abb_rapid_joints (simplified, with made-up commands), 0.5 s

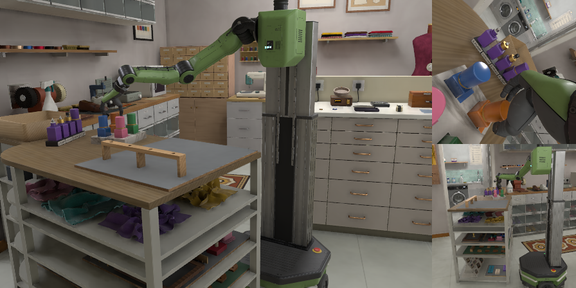R joints 30 47 56 -80 37, 453 -667 995, -34 -14 -93, 40 -92 -1, 52, tips 14 13 124, 24 80 125, 6 80 125, -10 41 63. Torso joints 825. Base. Camera 1691 618 1260, -84 -49 -24, -50 86 -2
MoveAbsJ [30.3,46.5,56.0,-79.9,36.9], v10, fine, tool0;
g_MoveTo 52.1;
Set_thumb [14.2,12.7,123.7];
Set_index [23.9,79.6,125.0];
Set_middle [6.3,80.0,125.0];
Set_ring [-9.9,41.5,62.7];
Set_torso [825.4];
Set_base [0.0,0.0,0.0];

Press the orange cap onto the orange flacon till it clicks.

MoveAbsJ [30.8,47.5,58.6,-83.5,36.8], v30, fine, tool0;
g_MoveTo 69.3;
Set_thumb [14.8,4.4,123.8];
Set_index [23.9,89.6,125.0];
Set_middle [6.5,89.0,125.0];
Set_ring [-9.9,40.4,64.9];
